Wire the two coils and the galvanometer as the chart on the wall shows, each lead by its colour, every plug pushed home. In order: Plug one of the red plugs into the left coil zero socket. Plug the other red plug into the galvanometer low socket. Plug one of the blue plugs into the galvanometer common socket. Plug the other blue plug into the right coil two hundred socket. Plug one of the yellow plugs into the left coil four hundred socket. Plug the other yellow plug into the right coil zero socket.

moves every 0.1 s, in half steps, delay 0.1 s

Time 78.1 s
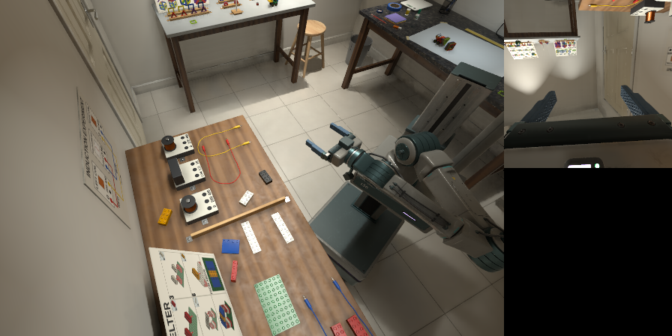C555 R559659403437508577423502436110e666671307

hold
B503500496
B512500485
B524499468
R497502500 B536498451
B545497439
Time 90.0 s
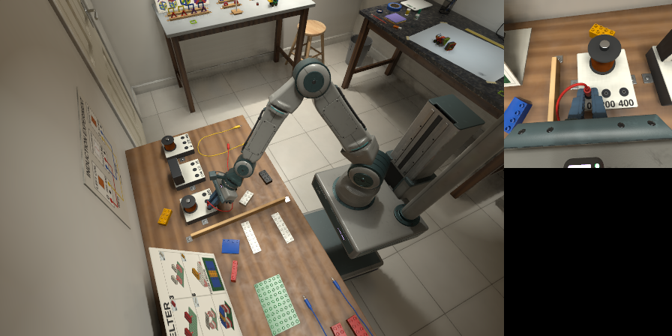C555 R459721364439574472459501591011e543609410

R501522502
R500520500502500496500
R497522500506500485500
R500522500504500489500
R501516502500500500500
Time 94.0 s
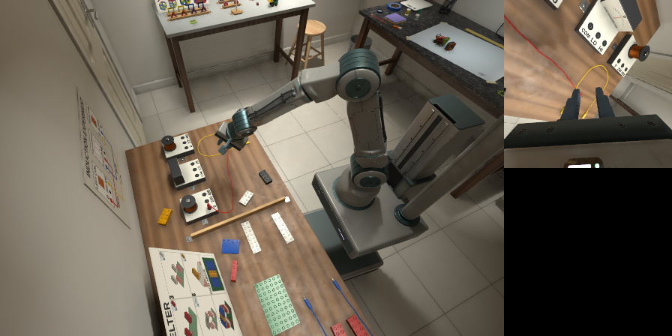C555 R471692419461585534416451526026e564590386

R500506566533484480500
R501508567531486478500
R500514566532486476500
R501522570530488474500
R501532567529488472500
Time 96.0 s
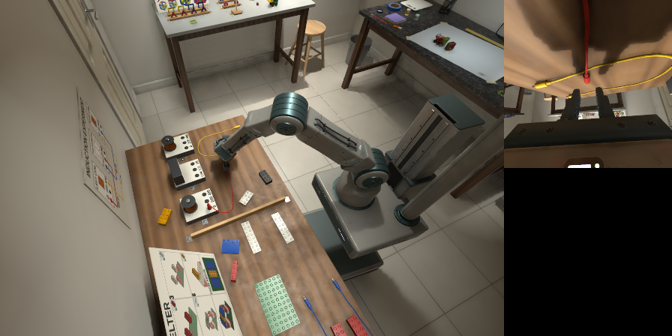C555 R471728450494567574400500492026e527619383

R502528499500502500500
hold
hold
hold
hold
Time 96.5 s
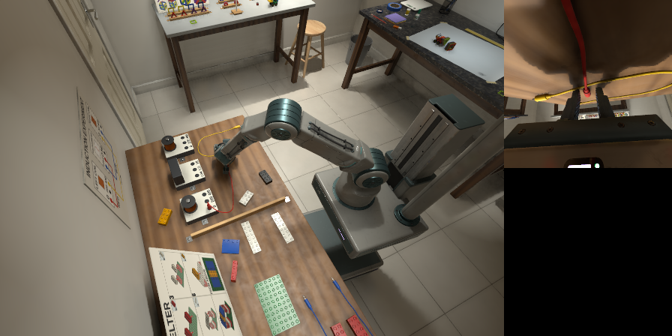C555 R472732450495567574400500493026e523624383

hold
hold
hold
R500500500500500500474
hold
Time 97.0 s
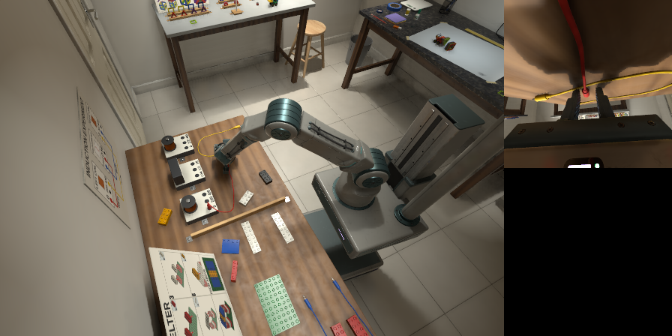C555 R471732450495567574400500493026e523624383

hold
hold
R500492500
R500466500
R501436502499502506500
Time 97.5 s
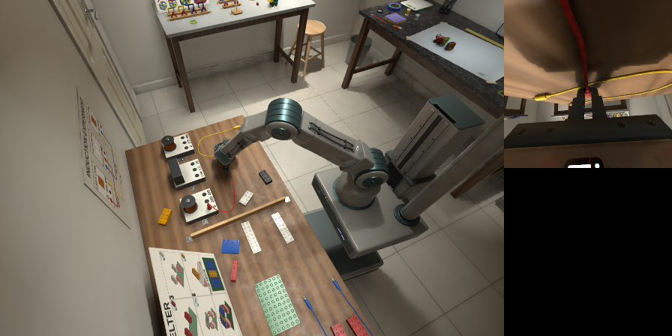C555 R471731450495567574400500493010e523624383

R501416502496502518500
R500414500493504530500
R498418497491504537500
R496426495489506539500
R494434492486506538500
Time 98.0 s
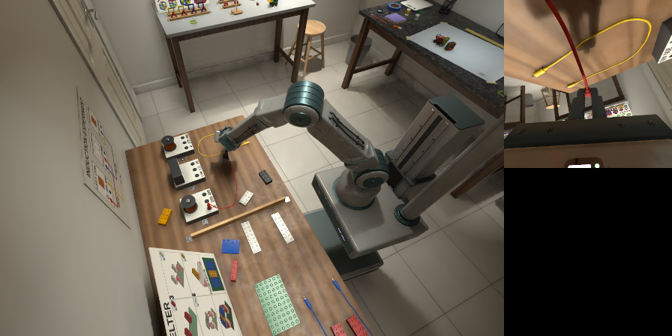C555 R471712450482568571402479496010e535609382

R491440489486506538500
R487446483484506535500
R483450478481508535500
R480456475478508534500
R479462473478508534500
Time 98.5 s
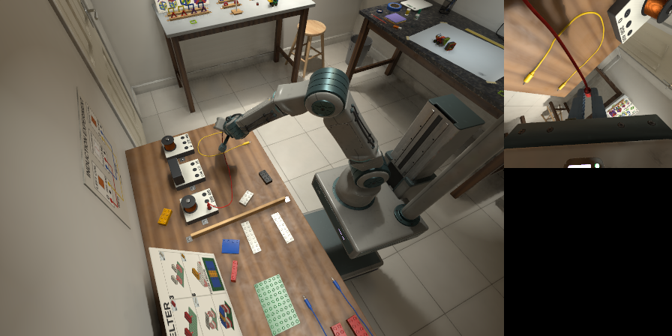C555 R468697446464569563414449508010e548599381

R477466470477508533500
R474472467475510530500
R474478467472510529500
R474482467472510529500
R474486467471510528500
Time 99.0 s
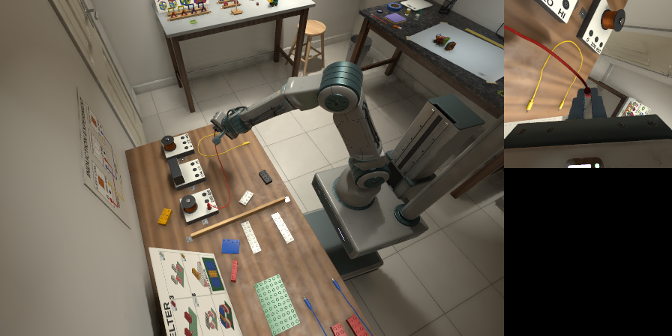C555 R462690438450570551432432527010e554595380

R473488465470512523500
R473490468469512522500
R474492470469514522500
R474492467467514520500
R473494465466514518500
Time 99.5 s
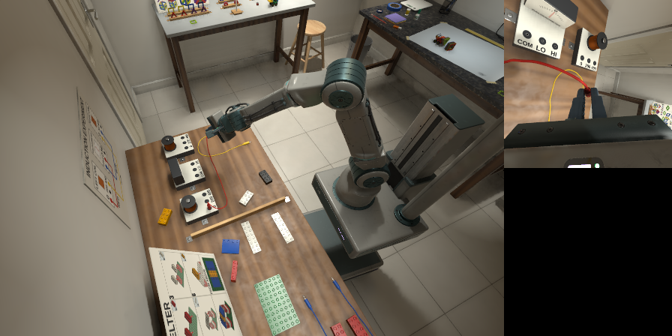C555 R456688429441571538451430552010e557593382

R474494470465514517500
R473498468464516515500
R473498468465516514500
R472502466466518511500
R472506466466518511500
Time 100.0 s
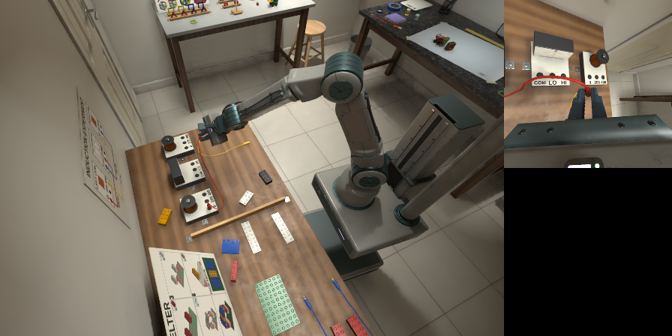C555 R449686421435572525468444577010e557594389

R472510466465518510500
R471516469466518508500
R472522471465520507500
R474532470465522507500
R479542476466522506500
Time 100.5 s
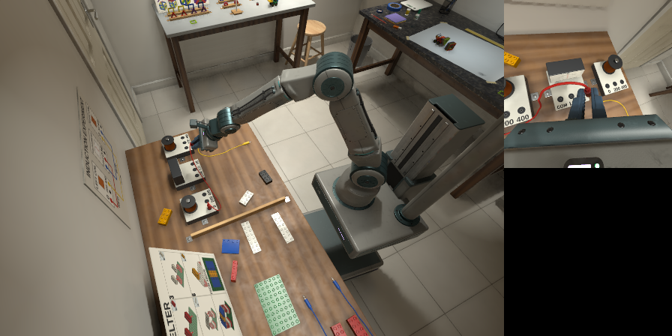C555 R442690413433573514486469594010e553597394

R483554481468524504500
R487564490468524504500
R493578498470522503500
R500582503476518501500
R500576503486510501500
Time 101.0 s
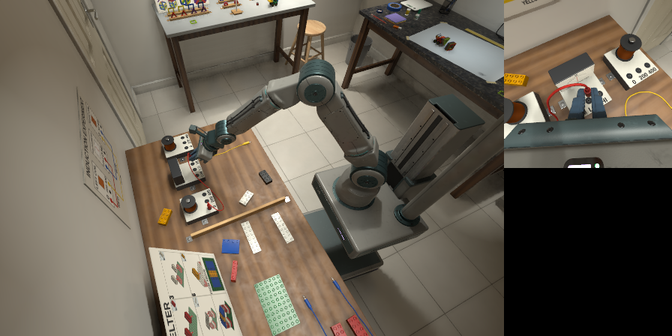C555 R438706410433574507507496600010e544603397

R500558500
R502532499
hold
hold
R500500500
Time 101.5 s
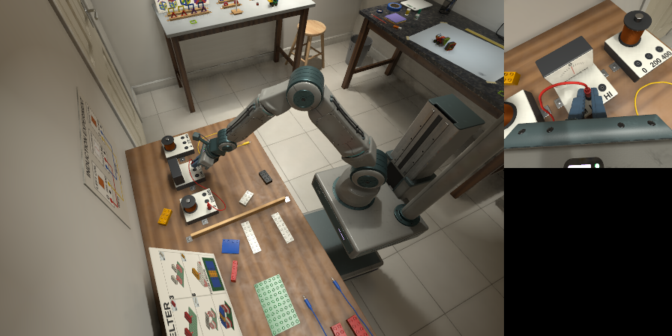C555 R438716410433574506509500600010e538609398

hold
R500504500
R500508500
R500514500
R500518500
R500520500500502503500
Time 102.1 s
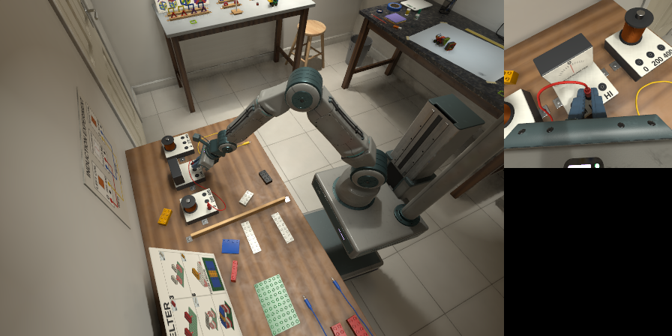C555 R438718410433574506509500600010e537610398

R500520500
R502520499501500504500
R502524499500500507500
R502522499499500498500
R500522500498500484500
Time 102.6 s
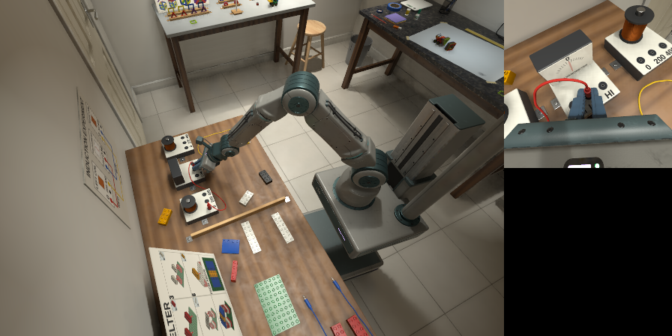C555 R438721410428569507510500599010e535612396

R500522500
R502518499500500497500
R503518500501500504500
R502516499500500500500
R502510499
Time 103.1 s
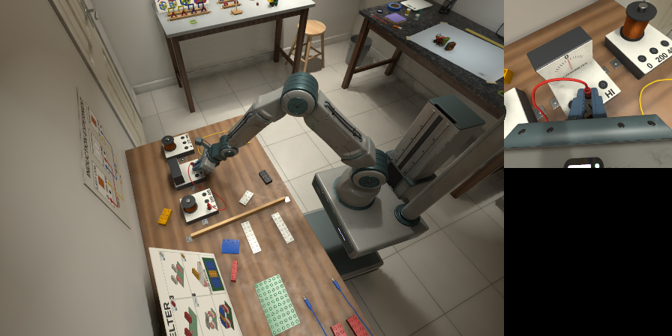C555 R438722410430571507510500600010e534612396

R502500499
R502498499
R502496499499500496500
hold
hold
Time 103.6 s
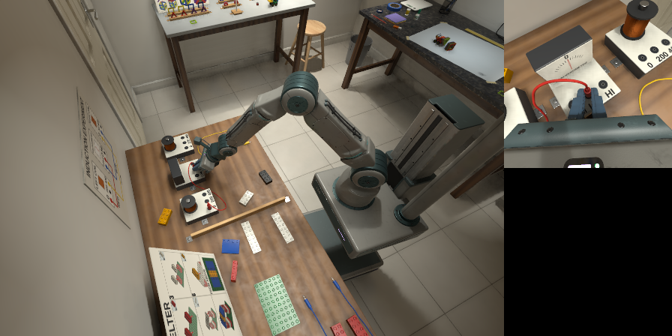C555 R438722410433574507510500599010e535612397

R502496499500500500516
hold
hold
R517480499
R539450498
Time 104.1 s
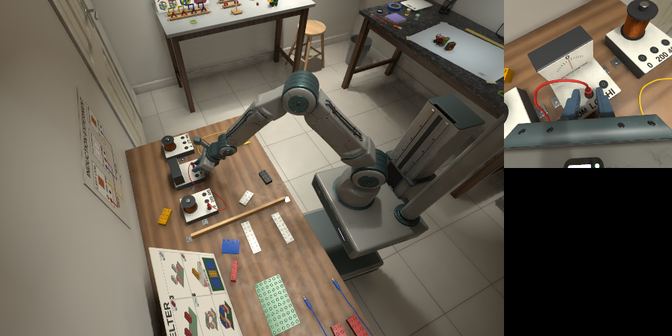C555 R438721410433574507510500599026e535612397

R550416497504496499500
R548400496509492495500
R544396489515490491500
R550400477519488488500
R563422457522484486500
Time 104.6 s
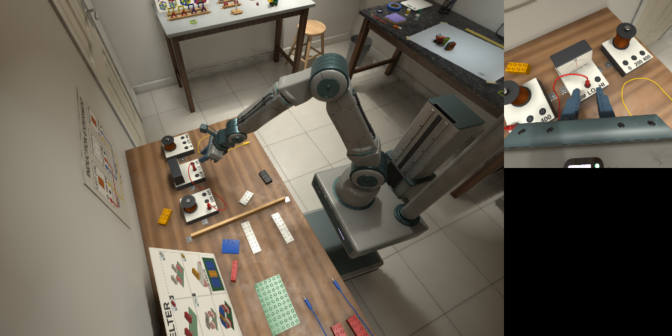C555 R450700409435576509505492600026e551598395

R576450441525482483500
R586474429528480481500
R589490422529478482500e564472438
R585500424528476481500
R582504429527476479500
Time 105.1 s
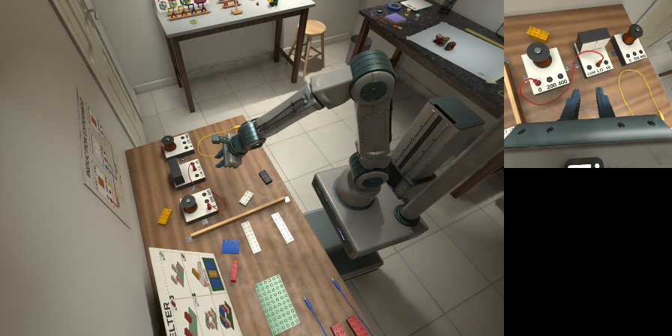C555 R470690393444581517486471595026e570587381

R579504429527474479500
R578504430525474480500
R574504433524474479500
R571504435523472480500
R570504436523470480500
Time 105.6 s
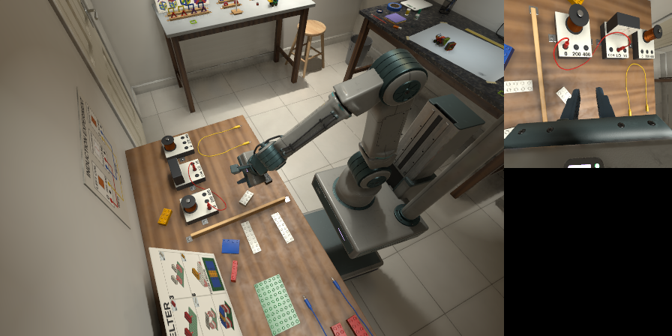C555 R490691376453585524460456580026e582584376

R569504439523470480500
R568504438521470479500
R565504437520470480500
R566502439519470483500
R565502440519470483500
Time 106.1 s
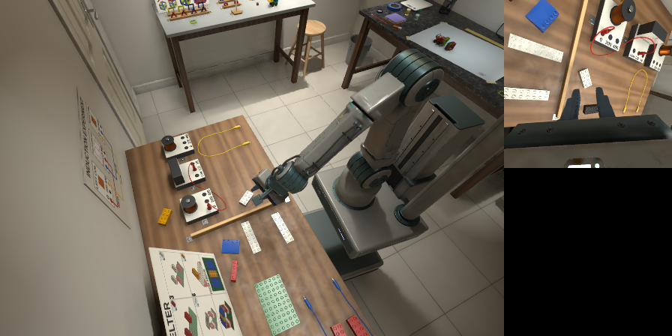C555 R507691360461587529434451557026e589583374

R565504440519470483500
R564504438521468481500
R565504437522468483500
R565502437521468484500
R565504437521470484500
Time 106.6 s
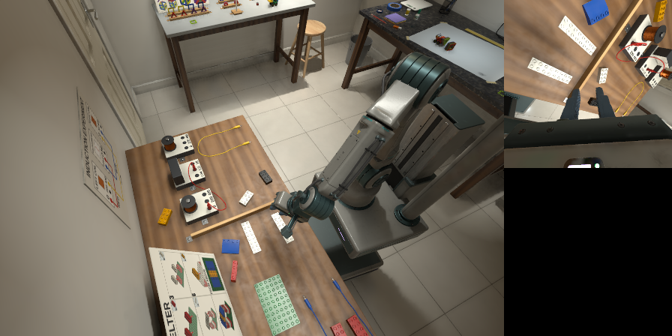C555 R523692345464587535415454527026e591583371

R567502436521470484500
R568504435522470483500
R570504434522470483500
R570504434523470485500
R572504429523470485500
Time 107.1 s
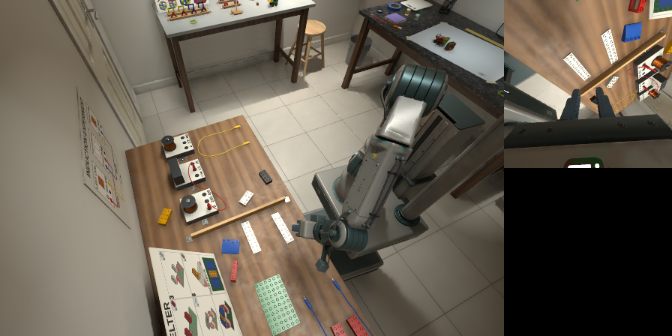C555 R541693328466584542407465495026e588584364

R575504427523470485500
R577504423525472486500
R580510421525474486500
R582518419526474485500
R577536426525476486500
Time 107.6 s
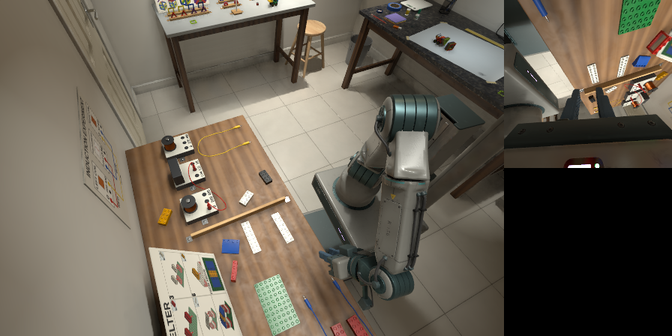C555 R560694309465579551408480466026e582589348

R570554434523480487500
R551578451521482489500
R530596470518484491500
R510600487512488493500
R504588495506492495500
